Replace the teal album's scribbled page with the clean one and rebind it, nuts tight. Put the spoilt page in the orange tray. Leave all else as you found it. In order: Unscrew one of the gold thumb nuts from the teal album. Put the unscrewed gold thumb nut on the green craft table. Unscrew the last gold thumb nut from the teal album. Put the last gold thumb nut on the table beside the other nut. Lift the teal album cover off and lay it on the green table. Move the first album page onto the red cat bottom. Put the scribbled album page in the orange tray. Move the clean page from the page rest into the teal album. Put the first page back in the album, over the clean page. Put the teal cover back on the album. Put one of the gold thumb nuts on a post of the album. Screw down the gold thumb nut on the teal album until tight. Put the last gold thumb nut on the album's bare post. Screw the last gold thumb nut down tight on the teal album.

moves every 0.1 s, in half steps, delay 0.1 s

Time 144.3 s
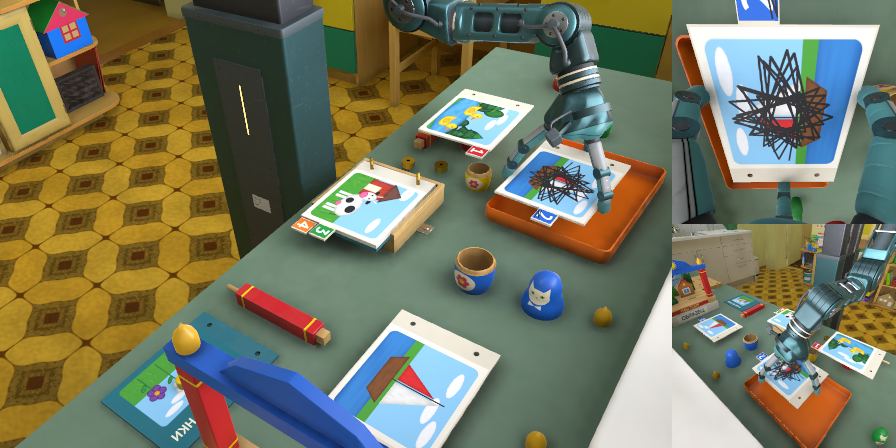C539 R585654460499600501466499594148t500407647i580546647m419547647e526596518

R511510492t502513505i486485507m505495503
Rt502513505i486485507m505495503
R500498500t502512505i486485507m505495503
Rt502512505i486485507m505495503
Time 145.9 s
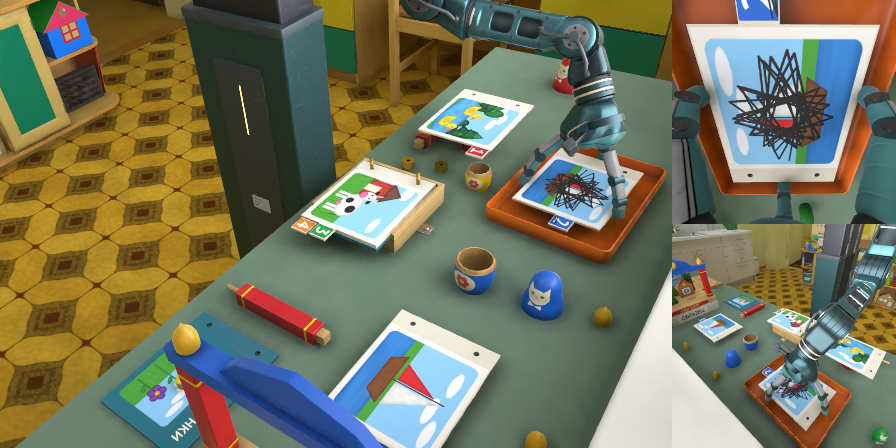C539 R593662466500600500466500594148t500407647i581546647m419547647e533592519

R498520499t502512505i486485507m505495503
R500514500t502513505i486485507m505495503
R500510500t501508503i491491505m503497502
Rt500502501i498498502m501499501
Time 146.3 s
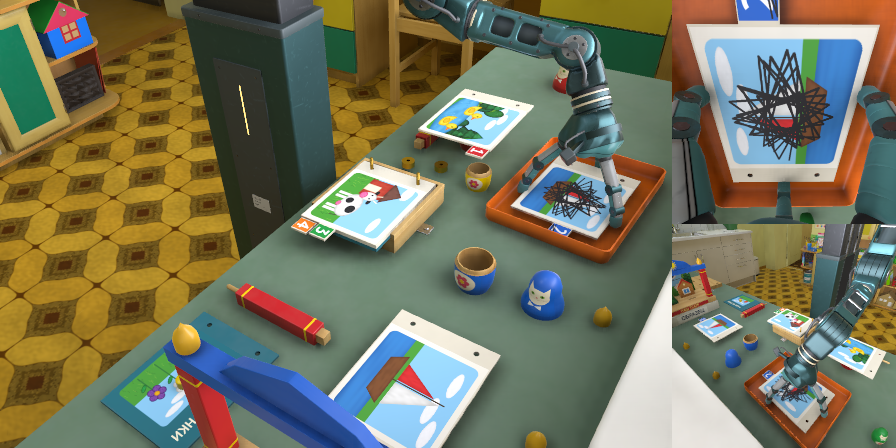C539 R593666467500600500466500594148t500407647i581546647m419547647e534591518

Rt500499500i501500500m499500500
Rt500498499i501501499m499501499
Rt500498498i501501498m498501498
Rt500498498i502501498m497502497
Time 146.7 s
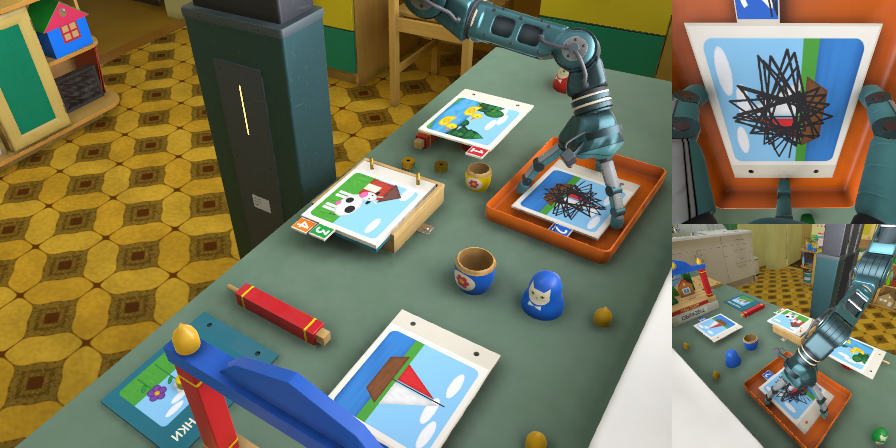C539 R593667466500600500466500594148t500404646i583548646m418547646e534591518

Rt500495496i504502496m496503496
Rt500496497
hold
hold
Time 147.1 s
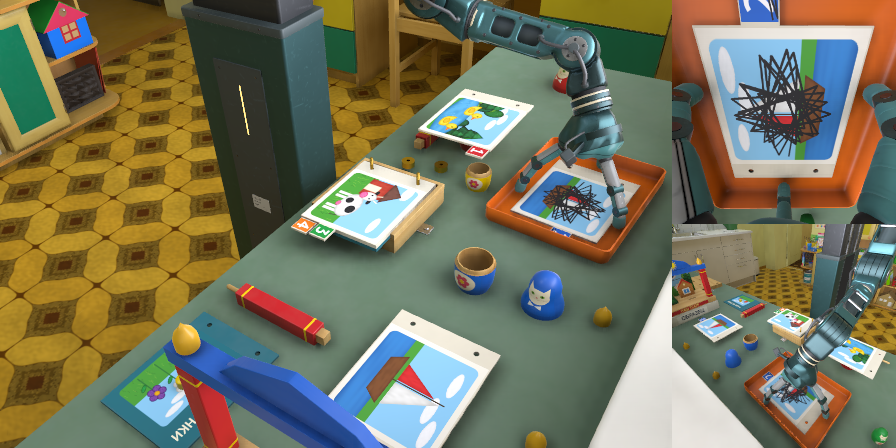C539 R593667466500600500466500594148t500399642i586550642m413550642e534591518

Rm499501500
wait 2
R500494500
R500486500
R500476500
R498466499499500497500t500497498i503502498m497502498
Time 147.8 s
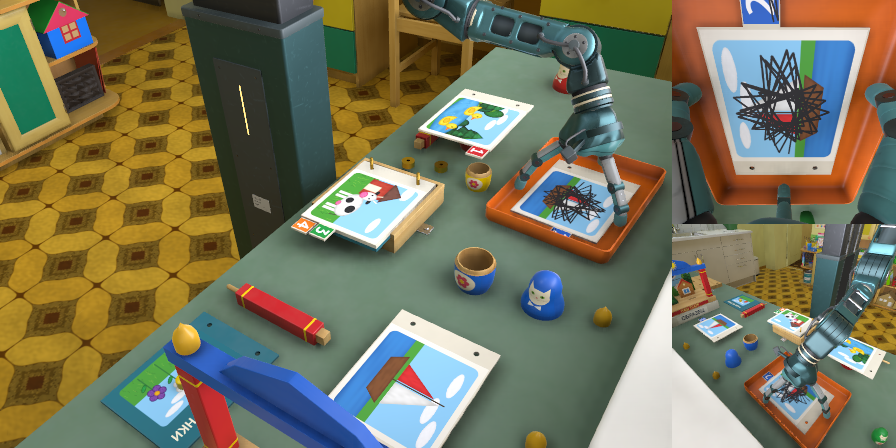C539 R593665466500600500466500594148t500399642i586550642m413550642e534591518

R492452494495500493500
R486442489489500490500
R477430480482500482500
R467422471476498475500
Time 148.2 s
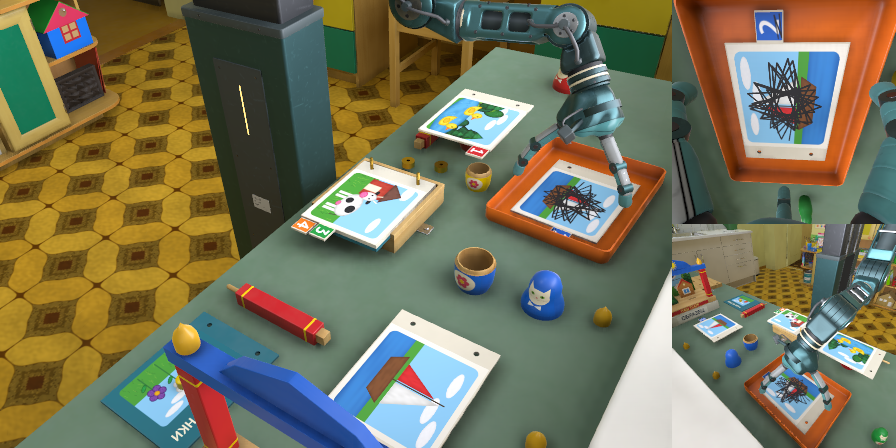C539 R591652464508599492467510594148t500397640i589551640m410552641e526598522

R459418465470498470500
R457416461467500468500
R459424465467500471500
R466436470471500477500
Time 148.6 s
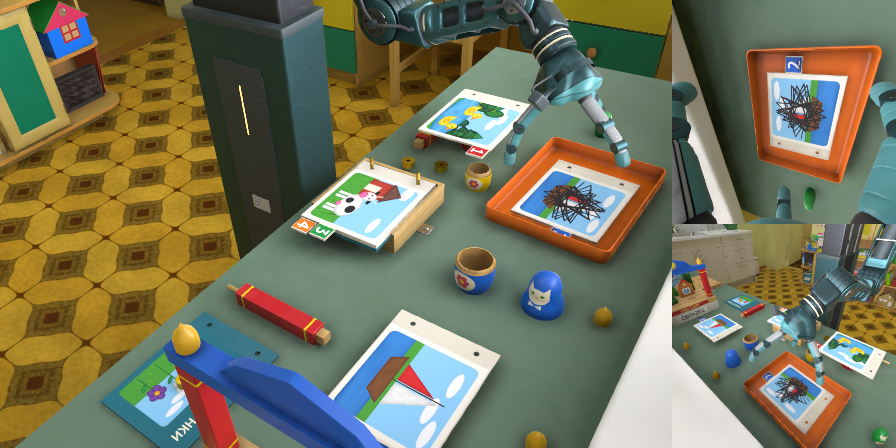C539 R584637457526593474470534589148t500397640i589551640m410552641e515605527

R477456478479500483500
R486472484487500489500
R493486492
hold
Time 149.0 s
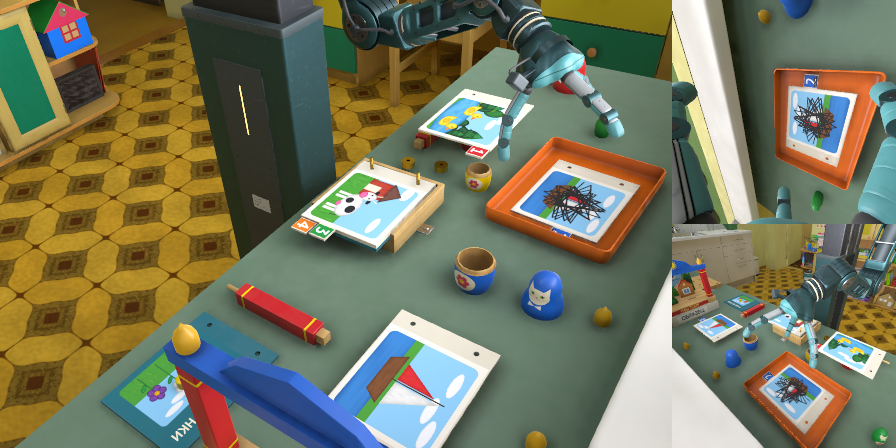C539 R580628452536585462475548584148t500397640i589551640m410552641e508609531

hold
hold
B497500500
R500500500 B490500500
B479500500
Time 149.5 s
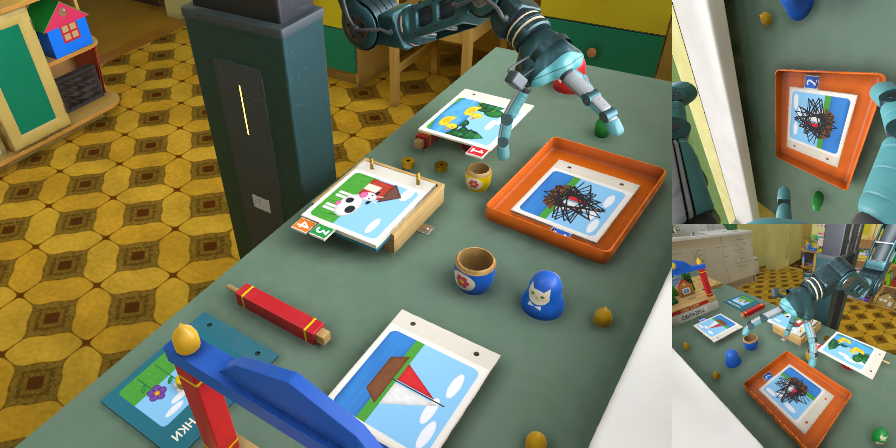C539 R580628452536585462474548584148t500397640i589551640m410552641e508609530

B467500500
B457500500
B448500500
B441500500
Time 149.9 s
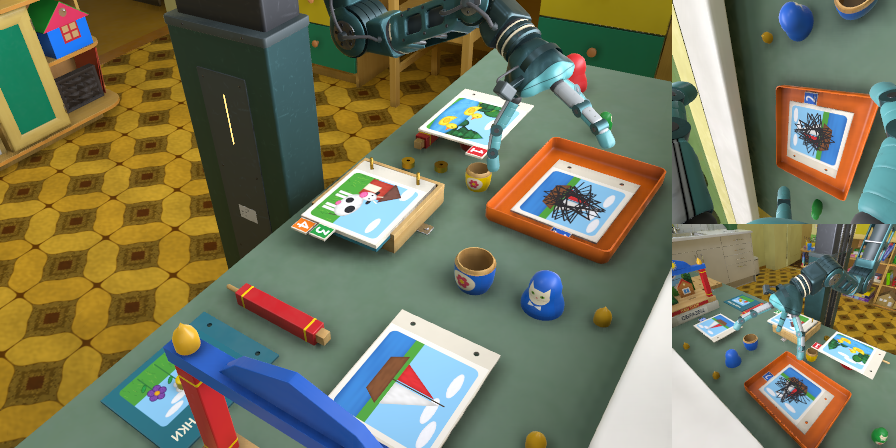C539 R571628440536585462474548584148t500397640i589551640m410552641e497609516

B435500500
B432500500
B430500499
B430500499
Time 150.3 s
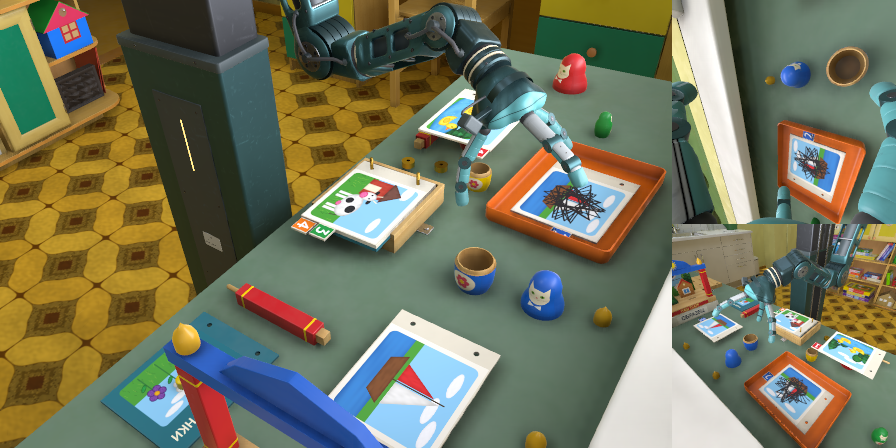C539 R557628422536585462474548584148t500397640i589551640m410552641e485609500

B433500500
B438500500
B444500500
B451500500
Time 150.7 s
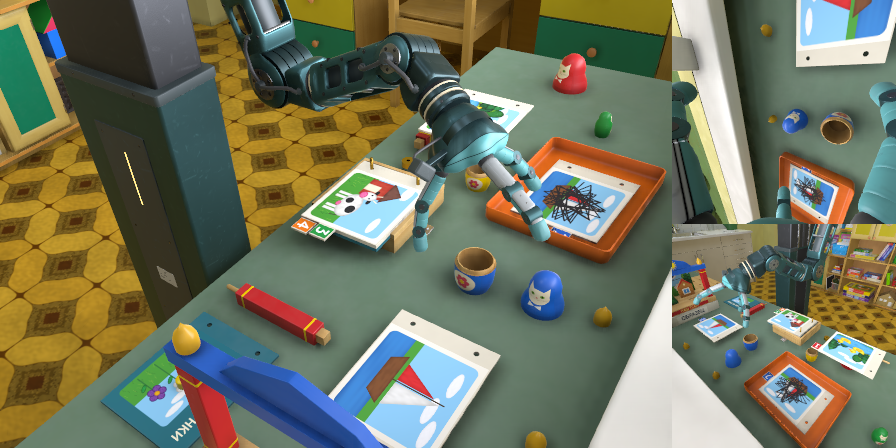C539 R540628399536585463475548584148t500397640i589551640m410552641e468609477

B461500500
B471500500
B483500500
hold
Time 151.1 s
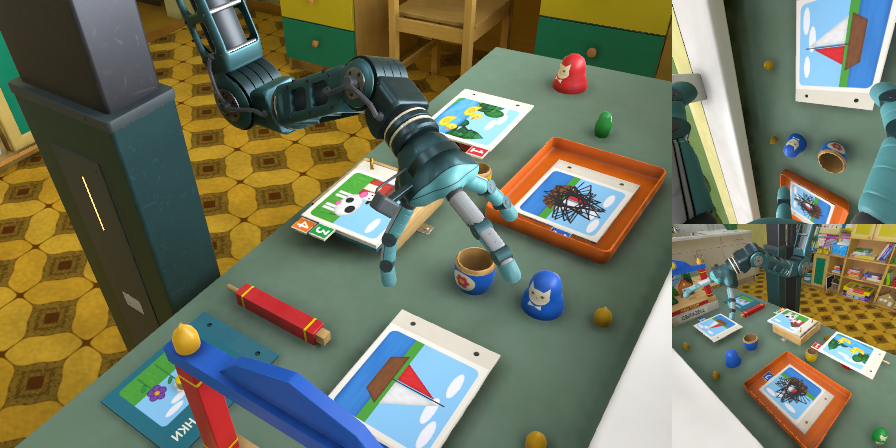C539 R529628385536585463475548584148t500397640i589551640m410552641e458609463

hold
hold
hold
hold
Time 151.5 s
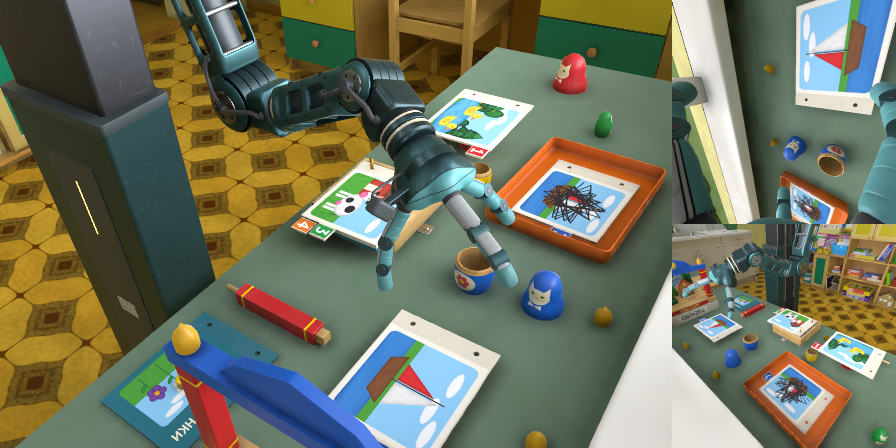C539 R529628384536585462474548584148t500397640i589551640m410552641e457609462

R494506495503500504500
R490512493507500508500
R485524486515498514500
R477534480521498521500
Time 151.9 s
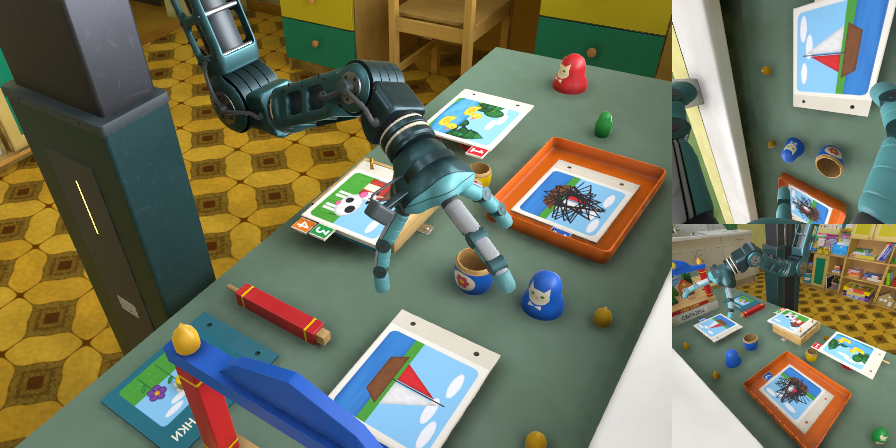C539 R528629383534587464473545585148t500397640i589551640m410552641e458608461

R466546470528498529500
R461554466533496532500
R458558464532496531500
R455560465529498527500
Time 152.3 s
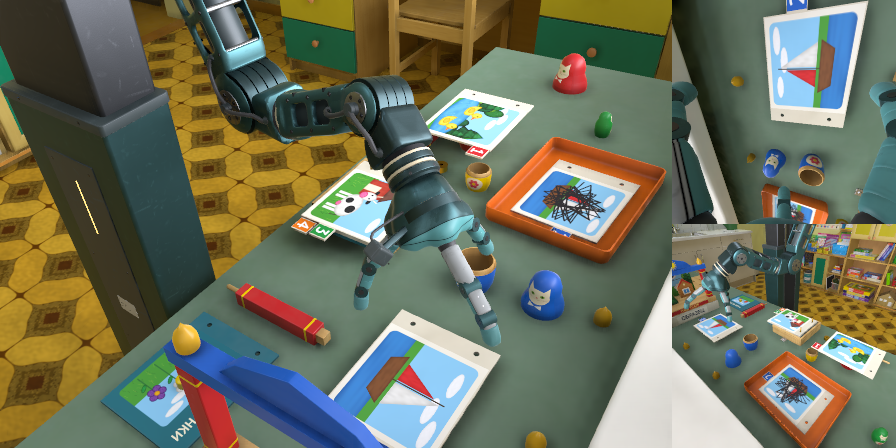C539 R521639378517597482465523591148t500397640i589551640m410552641e462604452

R458554468521498521500
R464544474515498514500
R473534482508500506500
R482522487
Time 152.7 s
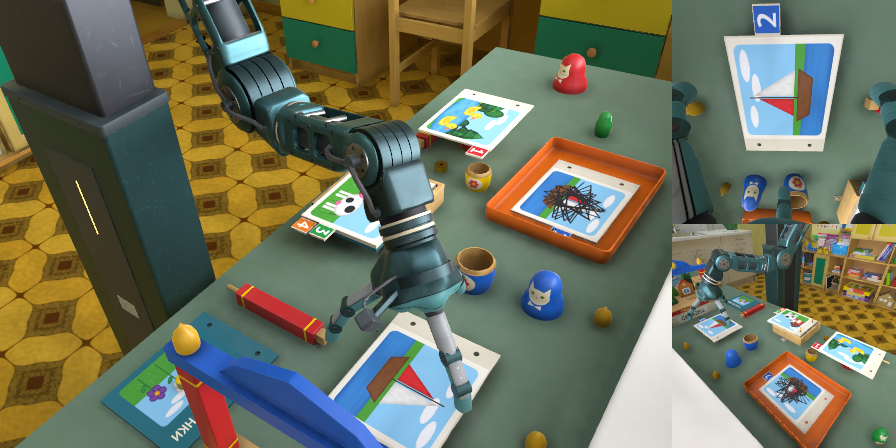C539 R512651372501600500461500592148t500397640i589551640m410552641e465597441

R490512493
hold
R500500500499500502500
hold
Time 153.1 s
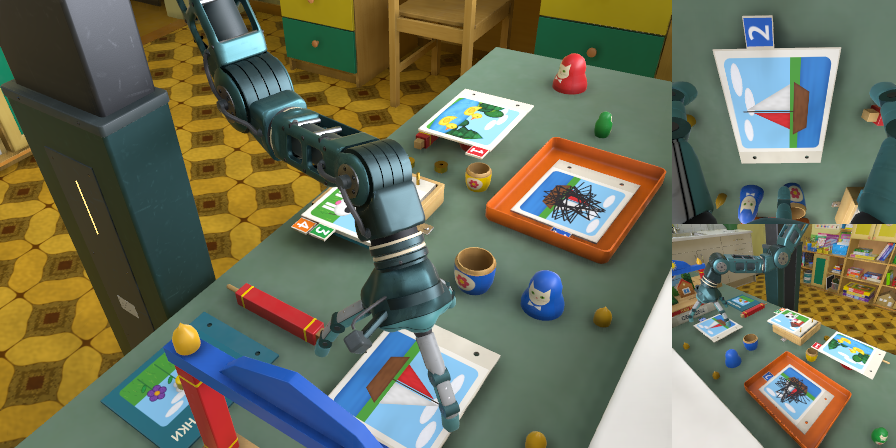C539 R510653370501600500462500592148t500397640i589551640m410552641e465597440

hold
R504506502
R505512503
R511522505
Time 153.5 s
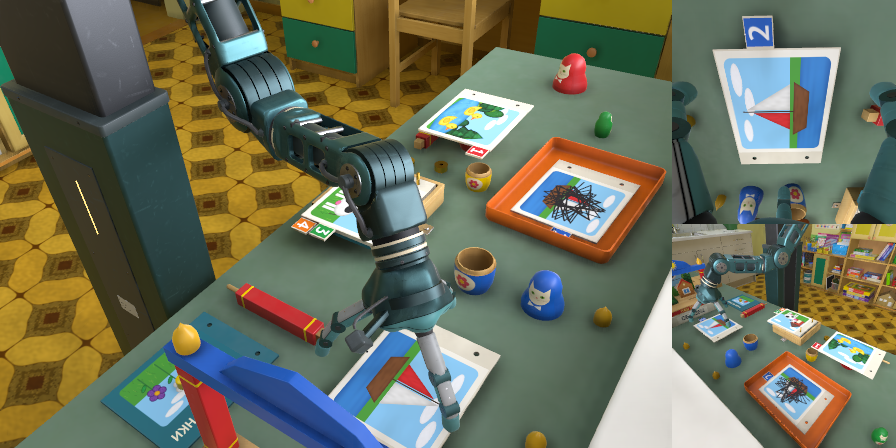C539 R510654370500600500462500592148t500397640i589551640m410552641e465597440

R513530506500498500500
R513534506
R509532504
R505526503
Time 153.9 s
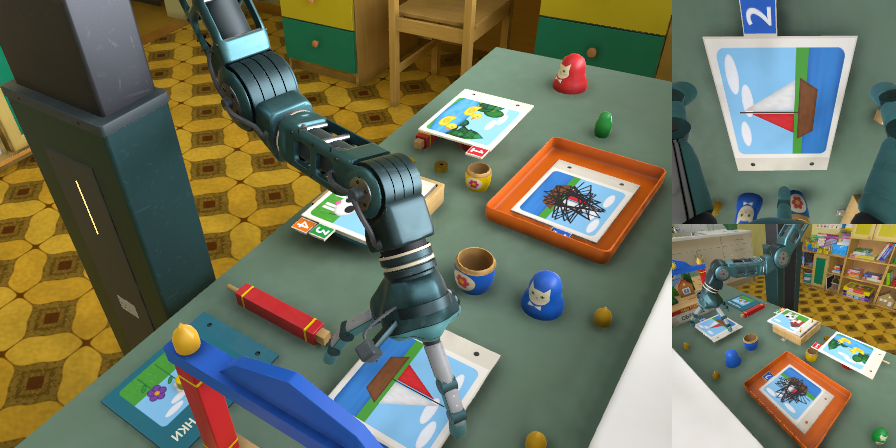C539 R512659371500600500461500592148t500397640i589551640m410552641e466596440

R502520501
R500514500
R500510500
hold
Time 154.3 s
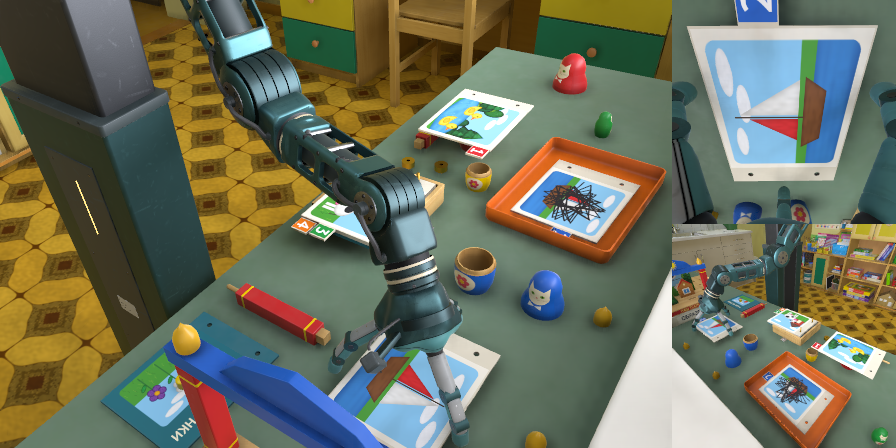C539 R513664372500600500461500592148t500397640i589551640m410552641e467596440

hold
hold
Rt500507505i495497504m504498502
Rt500513509i490494508m509495506
Rt500513509i490494508m509495507
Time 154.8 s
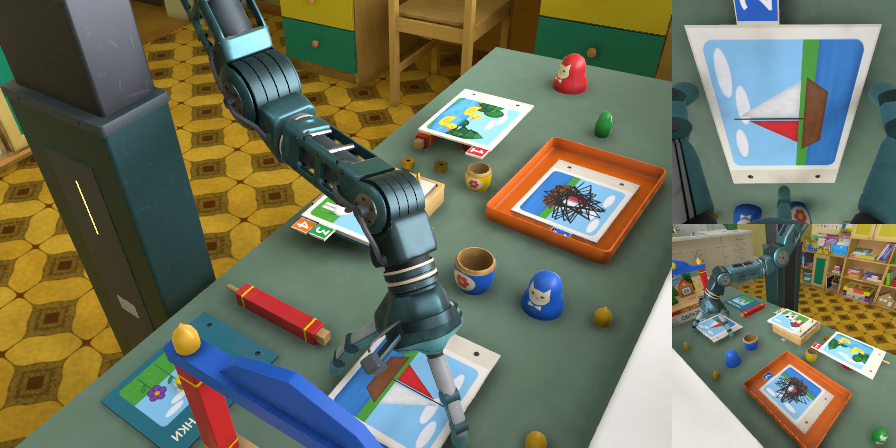C539 R513665372500600500461500592148t500400642i587550642m412551641e467595440

Rt500511507i490494508m510494508
Rt500498499i499499501m505497504
Rt500501499i493496503m504498501
Rt500506501i487493505m509495503
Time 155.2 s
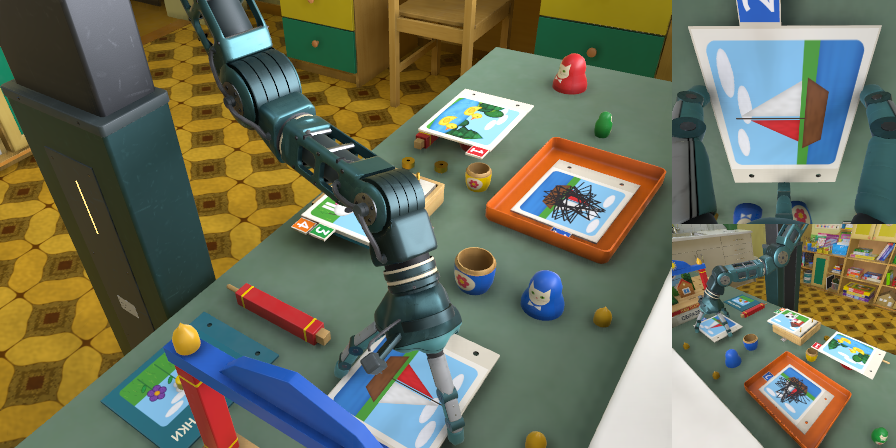C539 R513664372500600500461500592148t500405647i583548646m418547647e467595440

Rt500511504i484491506m511493504
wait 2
R500498500t500510504i486491506
R500492500i486491506
R500484500i486491506
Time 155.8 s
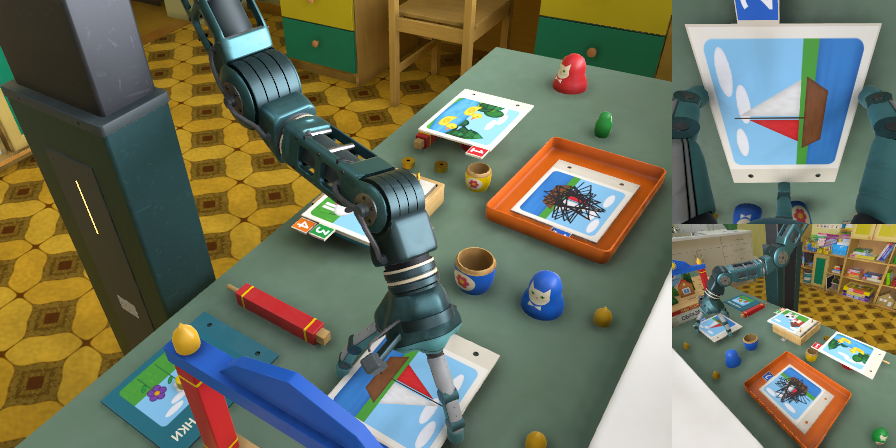C539 R513664372500600500461500592148t500407647i581547646m420546647e467595440

R500472500
R500458500t500511504i487491506m509494504
R500444500i487491506m509494504
R500434500i487490506m509494504
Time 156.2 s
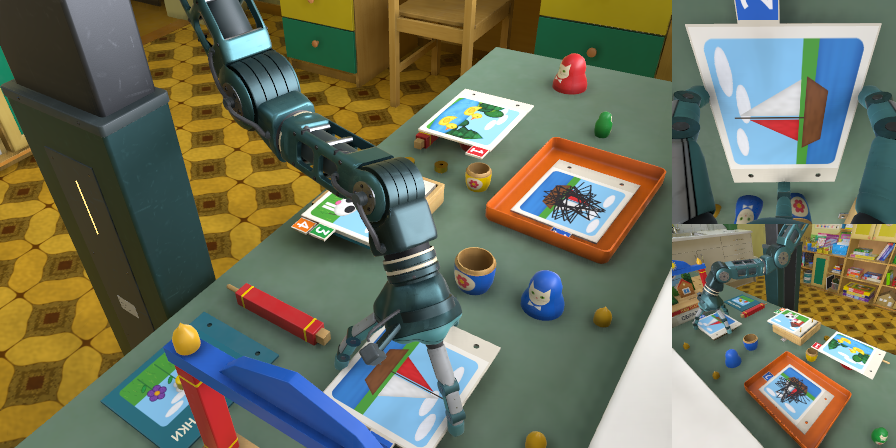C539 R513658372500600500461500592148t500407647i581547646m420546647e466596441

R500432500i487490506m509494504
R501446498i487490506m509494504
R501464498i487490506m508494504
R500482500i487490506m508494504
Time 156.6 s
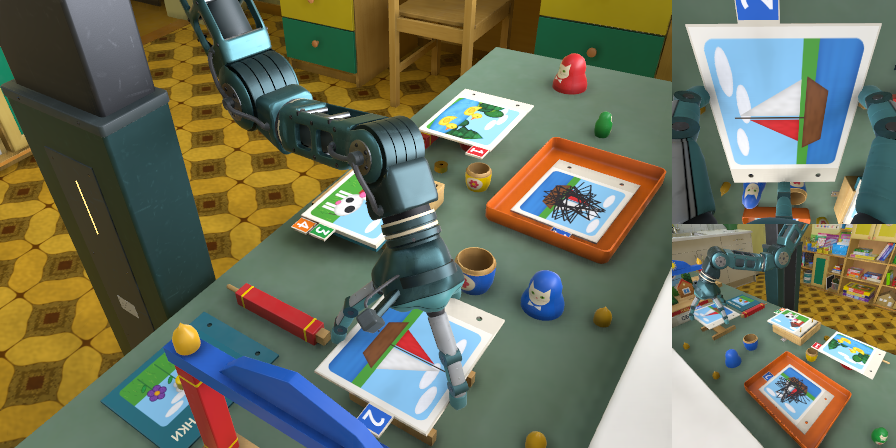C539 R513646372500600500461500592148t500407647i581547646m420546647e467596440

Rt501511504i487490506m508494504
Rt501511504i487489506m508494504
Rt501511504i487489506m508494504
R499500502t501511504i487489506m508494504
R497498512t501511504i487489506m508494504
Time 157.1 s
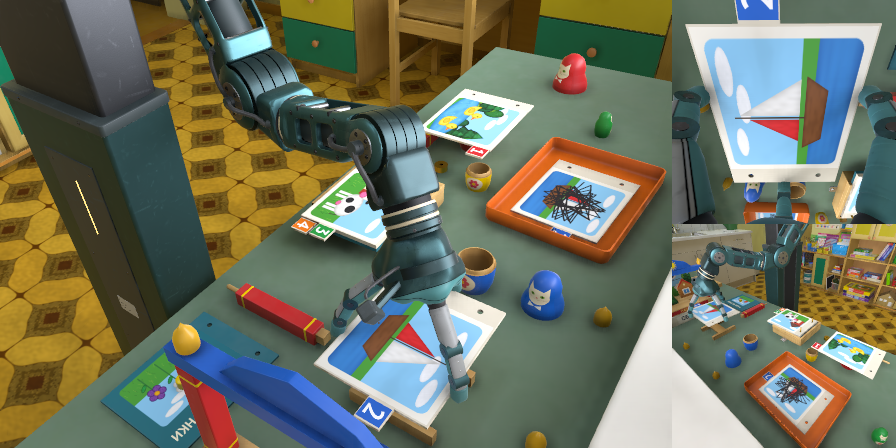C539 R513644372500600500461500592148t500407647i581547646m420546647e467596440

R494496526t501511504i487489506m508494504
R490494548t501511504i487489506m508494504
R484494570500498500500t501511504i487489506m508494503
R479494590t501511504i487488506m507494503
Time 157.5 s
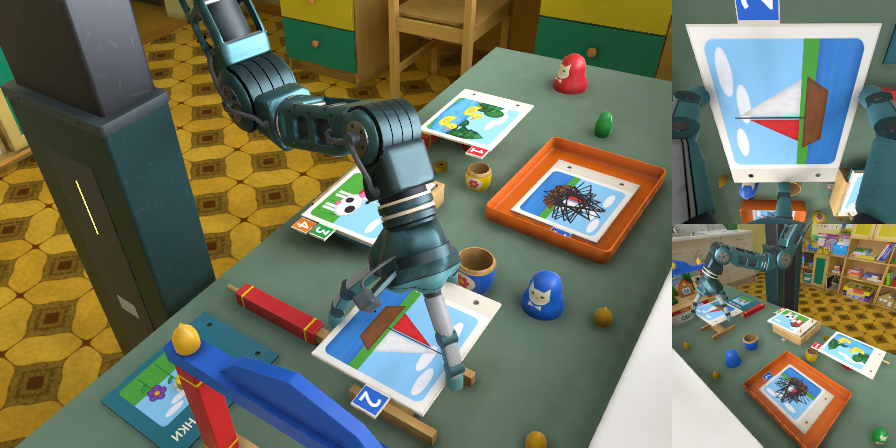C539 R512644377500600500461500592148t500407647i581547646m420546647e465599444

R476494604t501511504i488488506m507494503
R475494610t501511504i488488506m507494504
R475496610502498501500t501511504i488488506m507494504
R475496610t501511504i488488506m507494504
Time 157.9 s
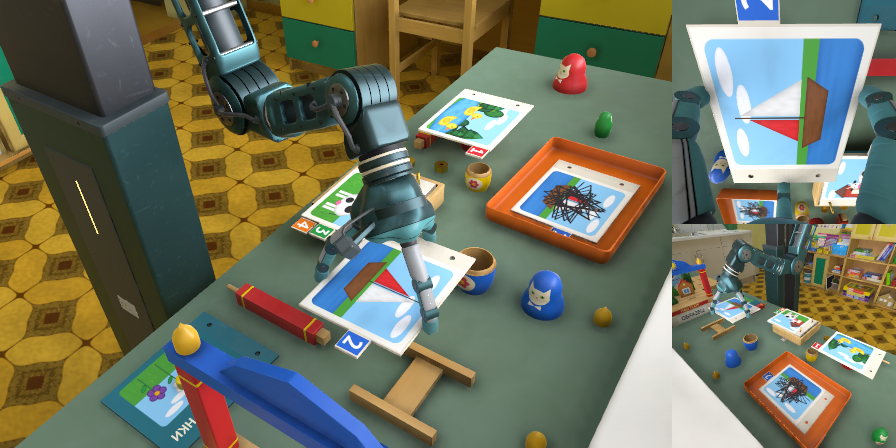C539 R507642397500600499460501592148t500407647i581547646m420546646e457608458

R474498612t501512504i488488506m507494504
R474500612t501512505i488488507m507494504
R474504612t501512505i488488507m507494504
R474512608t501512505i487488507m507494504
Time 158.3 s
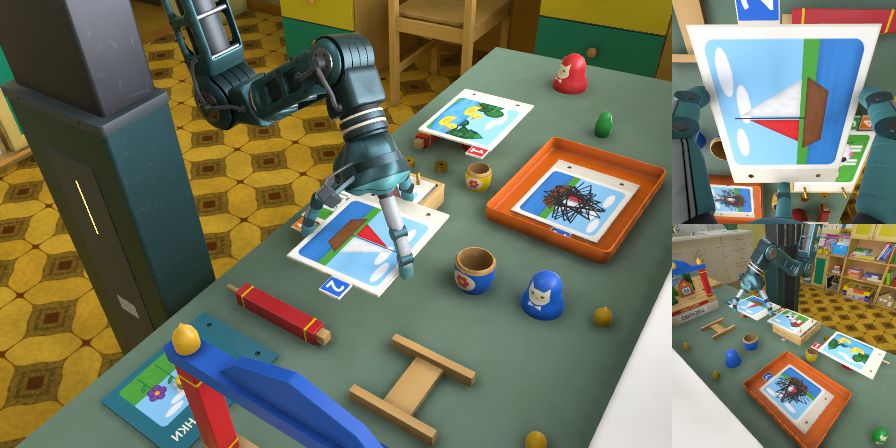C539 R501642423500600500460500591148t500407647i582547646m420546646e444613476

R474520603t501512504i487488506m507494503
R476524591t501511504i487488506m507494503
R481526575t501511504i487488506m507494503
R486524551t501511504i488488506m506494504
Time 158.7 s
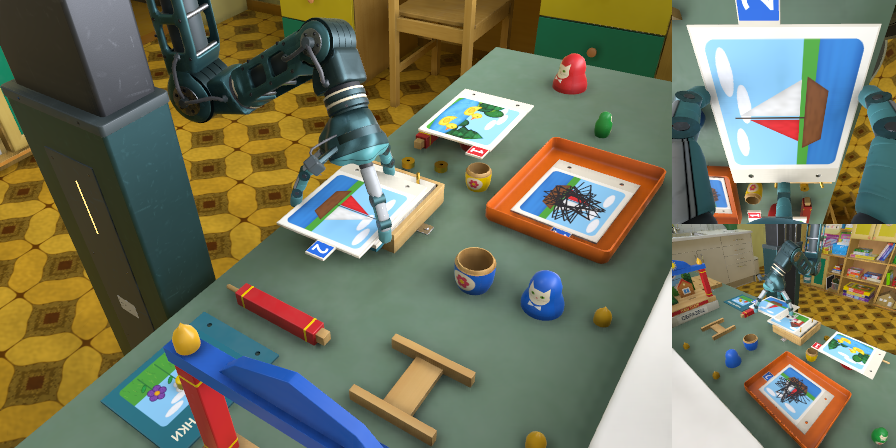C539 R496646443500600500459500591148t500407647i581547646m420546646e431614484

R491518531t501511504i488488506m506495504
R497510516t501511504i488488506m506495504
Rt501512504i488488506m506494503
R500500500t501512504i488487506m506495503
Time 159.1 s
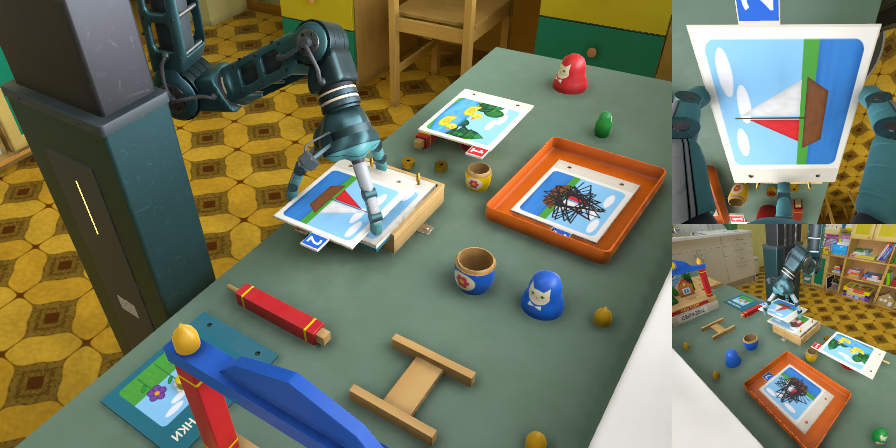C539 R494649449500600500459500591148t500407647i581547646m419547646e428614484

Rt501512504i488487506m506495503
Rt501511504i488487506m506495503
R506500505t501511504i488487506m506495503
R511500514t501511504i488487506m506495503
R521500526t501512504i488487506m506495503
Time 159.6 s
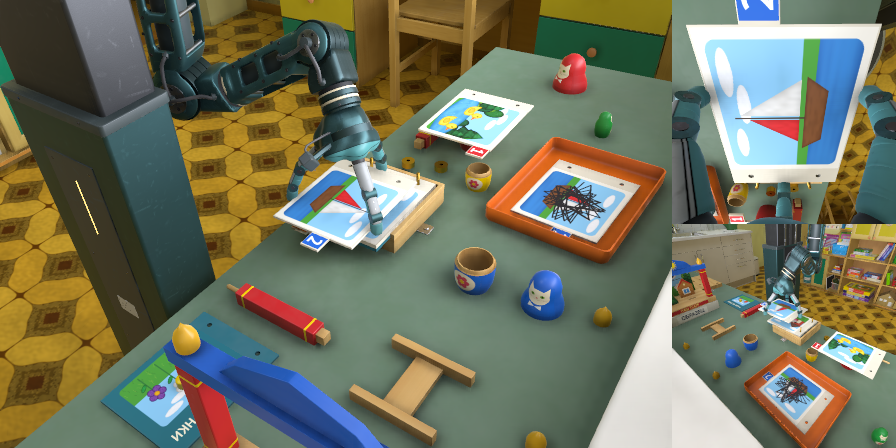C539 R495649450500600500460500591148t500407647i581547646m419547646e429614484

R529500536t501512504i488487506m506495503
R534502541t501512504i488487506m505495503
R532502540t501512504i488487506m505495503
R525504532t501512505i488487507m505495503
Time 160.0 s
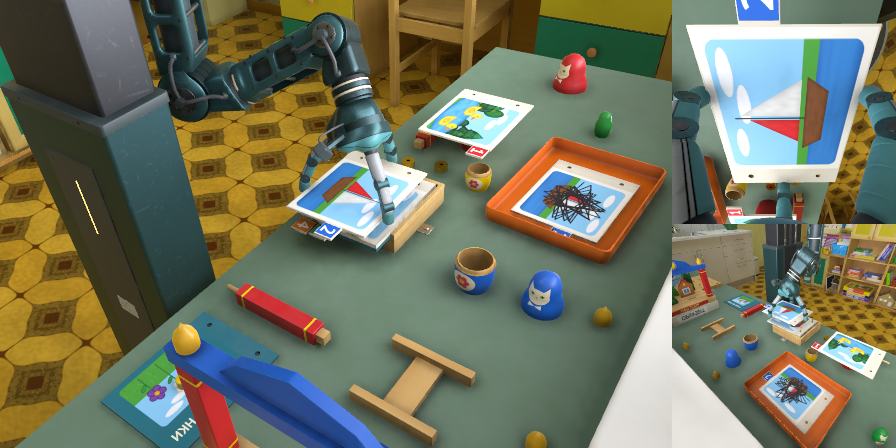C539 R500649456500600500459500591148t500408647i581547646m419547646e431614483

R516506521t501512505i488487507m505495503
R508510511t501512505i488487507m505495503
R503510504t501512505i488487507m505495503
R500510500t501512504i488487506m505495503
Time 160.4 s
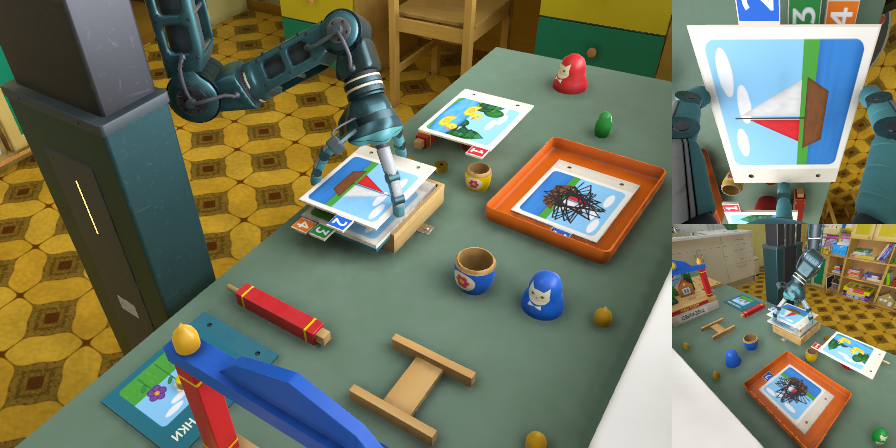C539 R504651461500600500459500591148t500408647i582547646m419547646e434614482

R500512500t501512504i488487506m505495503
R500516500t501512504i488487506m505495503
R500518500t501512505i488487506m505495503
R498518499t501512505i488487506m505495503
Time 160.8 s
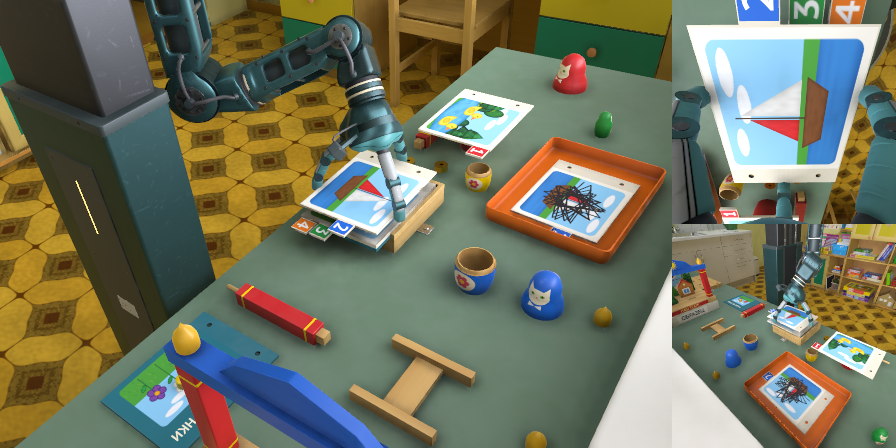C539 R504654461500600500459500591148t500408647i582547646m419547646e433614482

R498518499t501512504i488487506m505495502
R500514500t501512504i488487506m505496503
R500508500t501512504i488487506m505496503
Rt501512504i489487506m505496503
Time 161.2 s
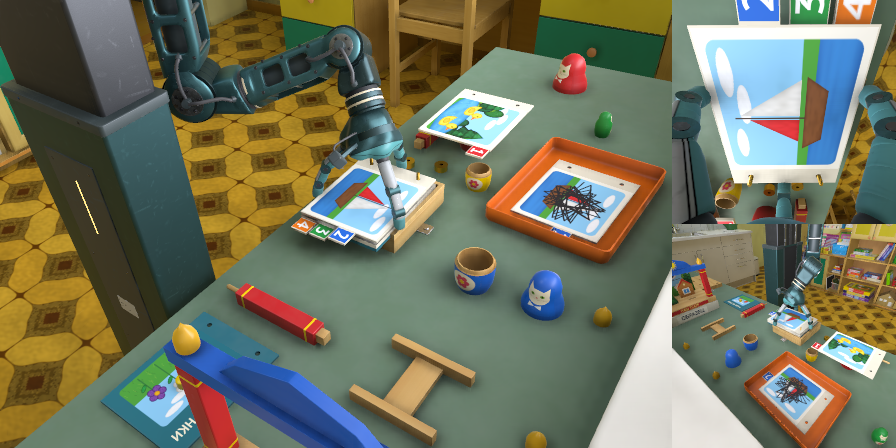C539 R504657461500600501459500591148t500408647i582547646m419547646e432614482

R500500500t501512504i489487506m505495503
Rt501512504i489487506m505496502
Rt501512505i489487507m505496503
R500500500t501509504i491491505m503497502
Rt500503501i497497502m501499501
Rt500499500i500500499m499500500
Rt500499499i501501499m499501499
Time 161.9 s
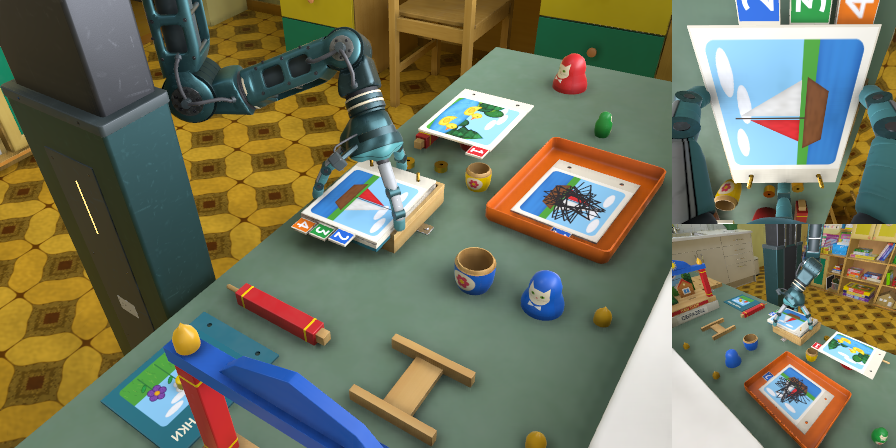C539 R504658461500600500459500591148t500407647i582547646m419547646e432614482

Rt500498498i501501498m498501498
Rt500498498i502501499m498501498
Rt500493495i505503496m494503496
Rt500492495i506503496
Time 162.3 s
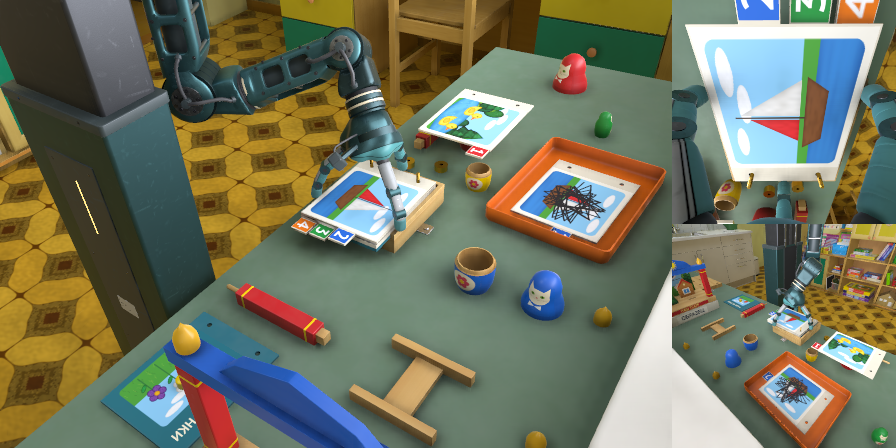C539 R504657461500600500459500591148t500404645i584549644m417548644e432614482

Rm495503497
hold
hold
hold
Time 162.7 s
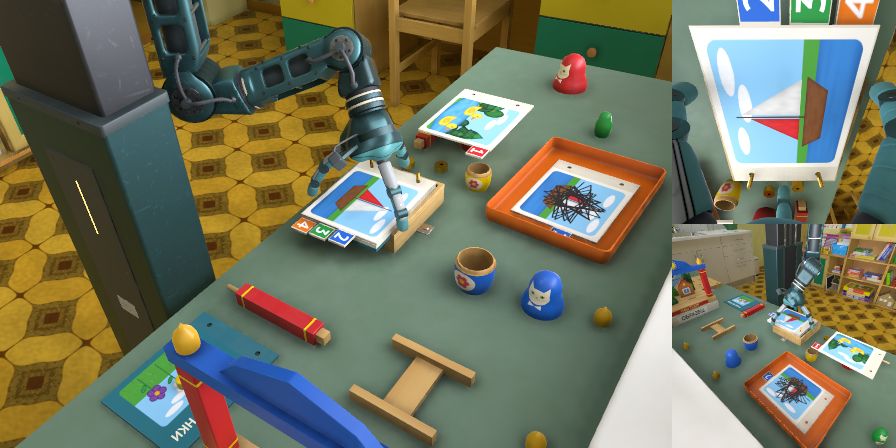C539 R504657461500600500459500591148t500397640i589552641m411551641e432614482

hold
R500494500
R500486500
R501472503499500497500
R504458506498500495500
R511442514498502486500
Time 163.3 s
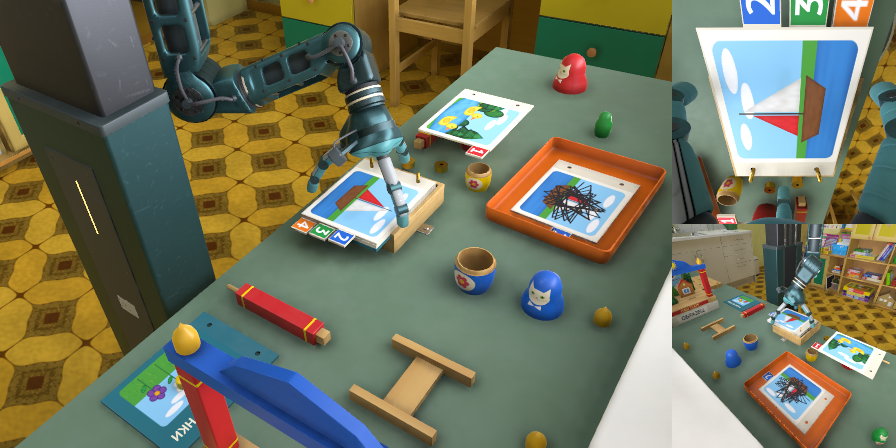C539 R504655461501600500460500591148t500397640i589552641m411551641e433614482

R517430524496502476500
R527424535494502466500
R537424547496502458500
R548436557500502460500
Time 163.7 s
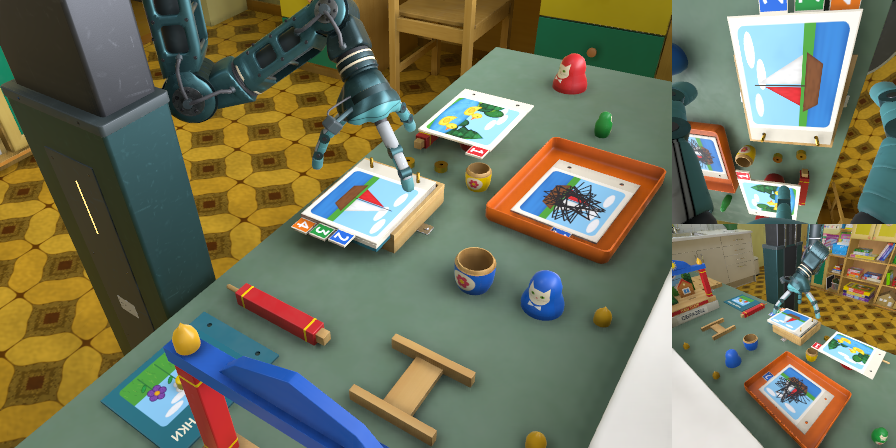C539 R508641465517599497461509592148t500397640i589552640m411551641e431614482

R557456561501500465500
R568480566504500478500
R576498572508498488500
R581512577509498500500
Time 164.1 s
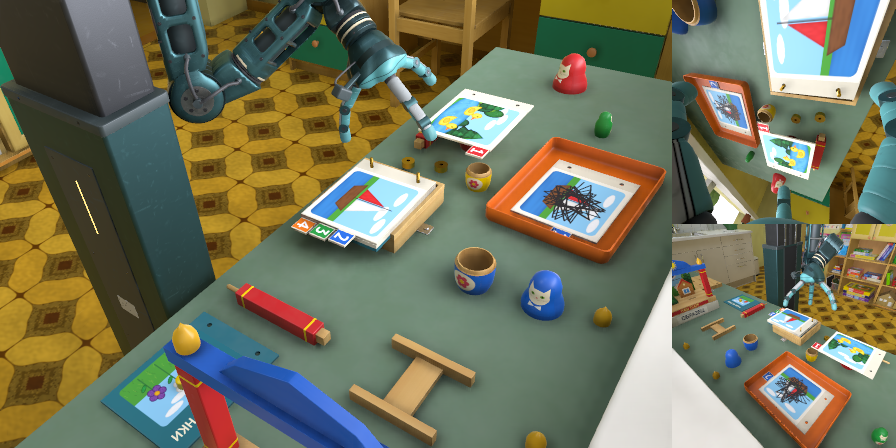C539 R522631480541591498466518592148t500397640i589552640m411551641e438614483

R581518577508498506500
R581522575506498514500
R582524573505498522500
R582528573502500532500
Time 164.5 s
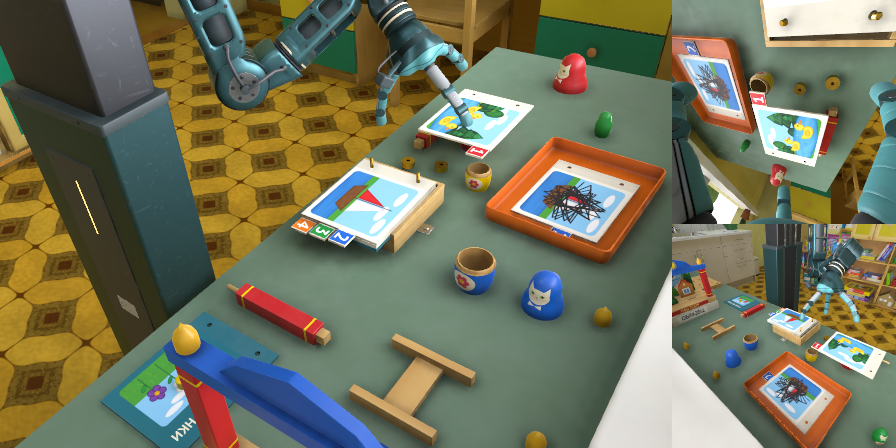C539 R536634494537593503464512592148t500397640i589552640m411551641e453612489

R580528572498500537500
R572526566495500538500
R560524556497500534500
R543518541499500524500
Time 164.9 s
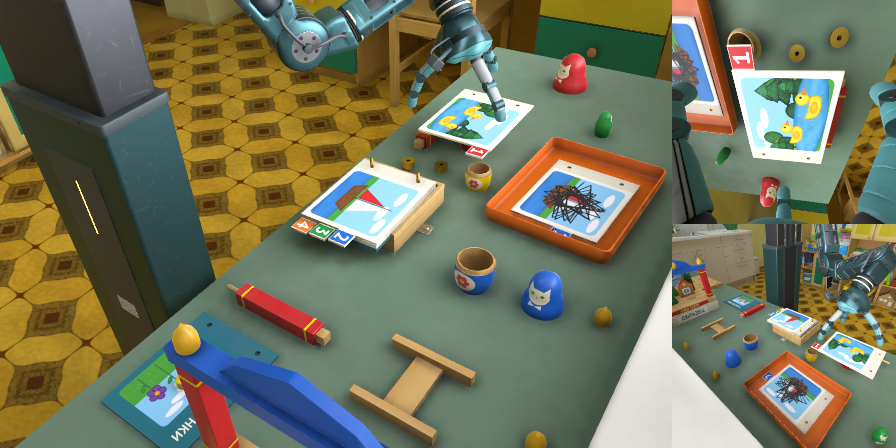C539 R552640509513599501462504592148t500397640i589552640m411551641e479600500

R526510524499500515500
R511504510
R503502504499500502500
R498502499
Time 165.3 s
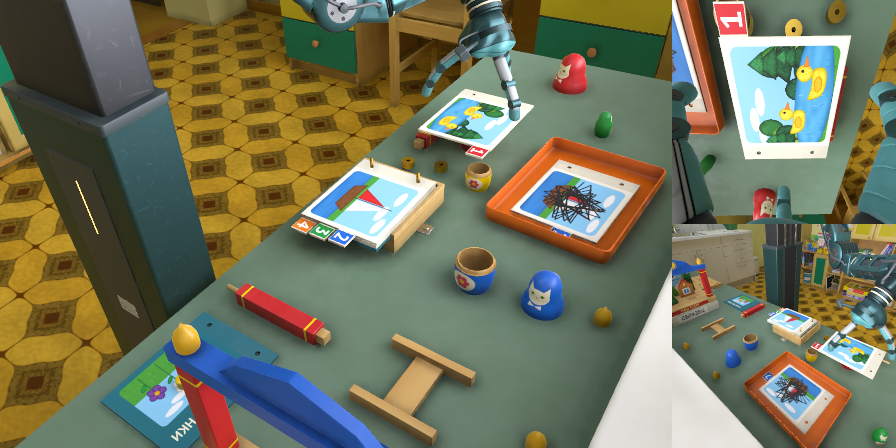C539 R558642515500600500462500592148t500397640i589552640m411551641e491589506

hold
hold
hold
R500506500
R499514502
